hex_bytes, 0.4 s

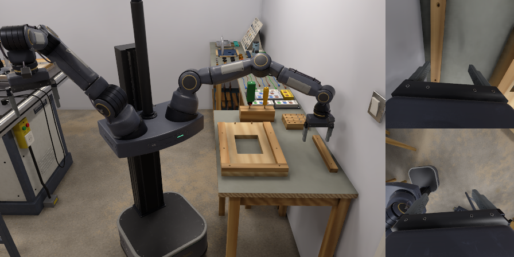R -510 408 873, 0 100 0, -83 0 -55, 110. L 560 739 1187, 0 100 0, -100 0 3, 96. Base. Camera 810, -1 49 87, 100 2 0

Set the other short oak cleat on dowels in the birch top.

8008008008008008000007AF7638037EB80185F21B800800800
